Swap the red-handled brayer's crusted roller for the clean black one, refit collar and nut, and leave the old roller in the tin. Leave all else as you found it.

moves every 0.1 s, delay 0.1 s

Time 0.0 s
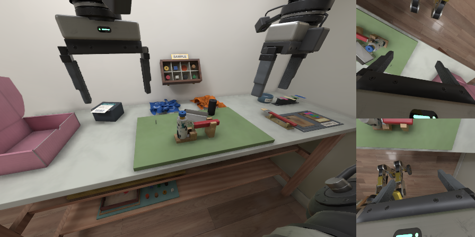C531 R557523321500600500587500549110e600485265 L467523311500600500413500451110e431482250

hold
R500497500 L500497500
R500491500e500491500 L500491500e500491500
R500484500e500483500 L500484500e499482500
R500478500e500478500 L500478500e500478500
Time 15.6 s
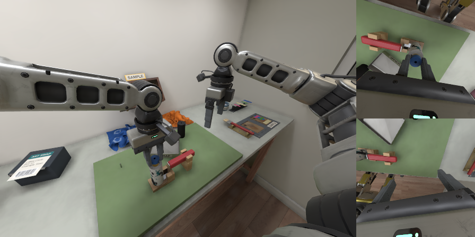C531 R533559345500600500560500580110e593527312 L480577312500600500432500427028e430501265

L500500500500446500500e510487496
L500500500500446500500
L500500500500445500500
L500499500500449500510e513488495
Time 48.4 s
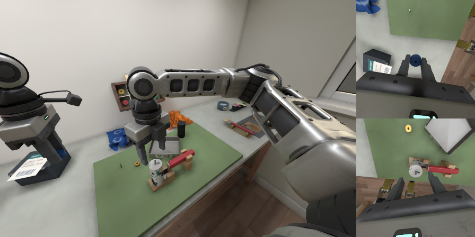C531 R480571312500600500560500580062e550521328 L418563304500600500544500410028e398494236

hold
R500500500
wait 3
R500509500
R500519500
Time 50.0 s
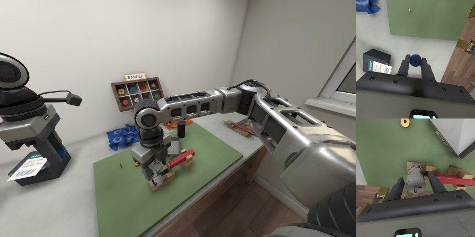C531 R480589312500600500560500580062e550531329 L418563304500600500544500410028e398494236

hold
hold
hold
R500500500500500500493
R500500500500500500504
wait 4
R500491500
R500481500
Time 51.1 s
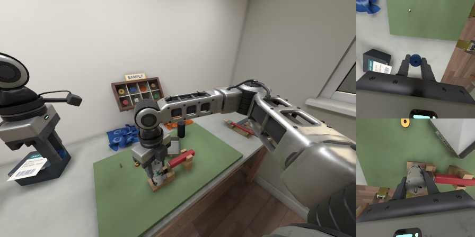C531 R480589312501600500560500580043e550530329 L418563304500600500544500410028e398494236

R500472500
R500465500e501482498
R500461500e500479497
R499461500e499481497
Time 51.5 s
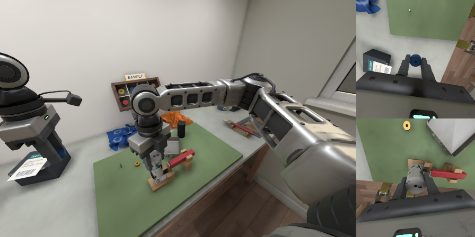C531 R480576312500600500560500580043e550523328 L418563304500600500544500410028e398494236

R500462500e499483497
R500463501e498482496
R500466504
R500471510
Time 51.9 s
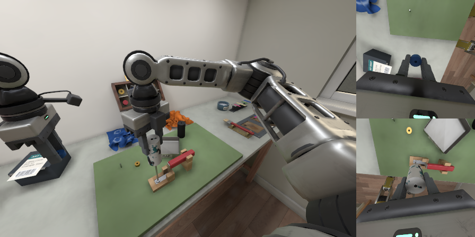C531 R480559313500600500560500580043e550515327 L418563304500600500544500410028e398494236

R501486520
R502503529
R503516537
R503522542
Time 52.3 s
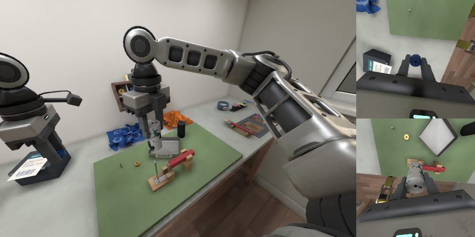C531 R481555323500600499560500580043e551517327 L418563304500600500544500410028e398494236

R502525544
R502525544
R502526544e498510502
R502526542
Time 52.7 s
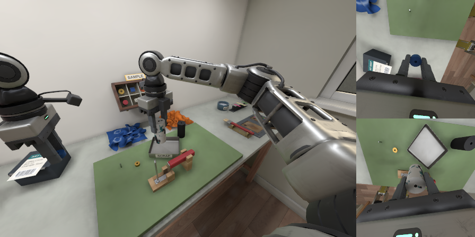C531 R482567342501600499560500580043e551523328 L418563304500600500544500410028e398494236

R502530534
R501534524
R500530512
R500521503
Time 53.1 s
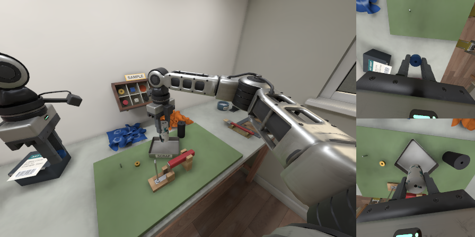C531 R483581355501600499560500580043e550530329 L418563304500600500544500410028e398494236

R500510500
hold
hold
R500500500
R500502500
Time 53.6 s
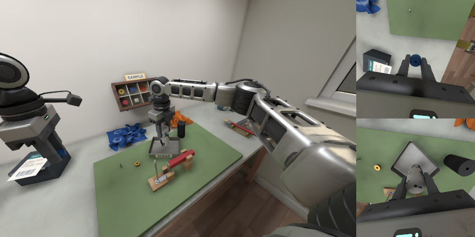C531 R483585356500600500560500580043e550531329 L418563304500600500544500410028e398494236

R500504500
R500505499
R500505499
R500505500
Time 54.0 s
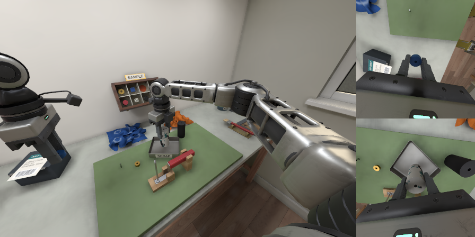C531 R483587356501600500560500580043e550532330 L418563304500600500544500410028e398494236

R500505500
R500505500
R500505500
R500505500
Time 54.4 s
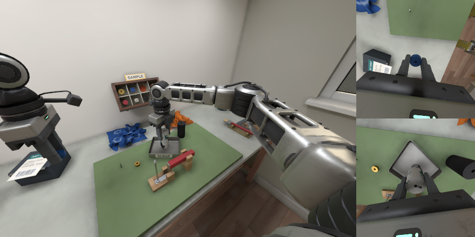C531 R483589356500600500560500580043e550533330 L418563304500600500544500410028e398494236

R500505500
R500505500
R500505500
R500505500
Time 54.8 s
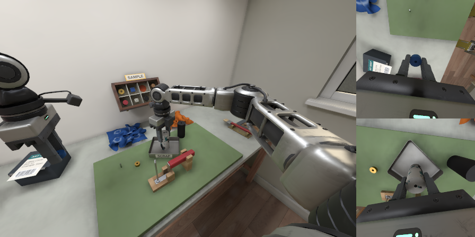C531 R483592356501600500560500580043e550535330 L418563304500600500544500410028e398494236

R500505500
R500505500e500499500
R500506500e500500501
R500500500e500502501
